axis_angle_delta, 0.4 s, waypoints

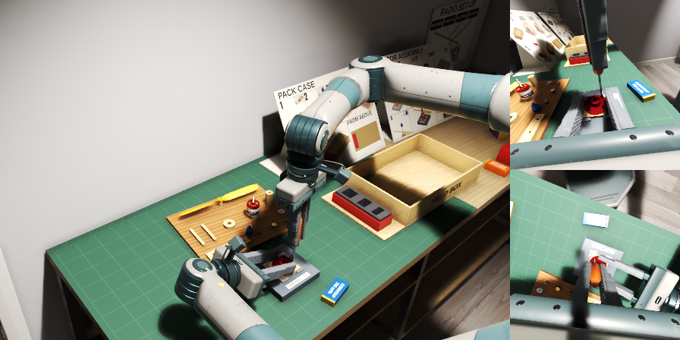R 523 -121 125, -1 0 -100, 32 95 -1, 17. L 546 -112 48, -47 -80 -37, -86 51 0, 45. Base. Camera 392 681 835, 23 -80 -56, -95 -31 5

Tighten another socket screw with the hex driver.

right position: 0.1 -0.1 -0.2; rotation: -0.01 -0.01 -1.00 57.7; gripper: 0.0
left position: 0.0 0.0 -0.1; rotation: 0.91 -0.42 0.00 0.2
base: 0.0 0.0 0.1
